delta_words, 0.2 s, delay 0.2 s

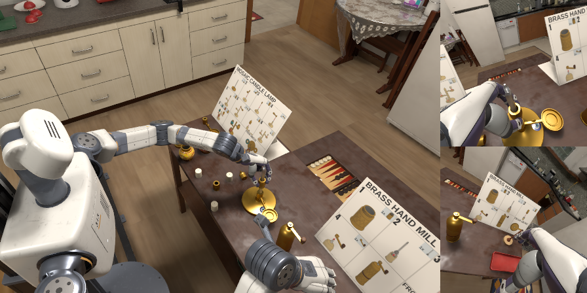R 189 733 258, 0 100 0, 98 0 21, 96, tips 15 -12 123, 21 106 124, 4 106 125, -13 107 122, -28 104 102. L 155 906 684, 22 91 -36, -87 1 -50, 22, tips 15 -28 124, 23 -65 125, 6 -65 125, -10 -43 56, -22 -42 51. Base. Camera 1044, 0 72 69, 100 0 0

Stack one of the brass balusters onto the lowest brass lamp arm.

R right 0 L left 1 down 41 close 15t503478493i499511496m500511496r500500500l500500500 B500500500
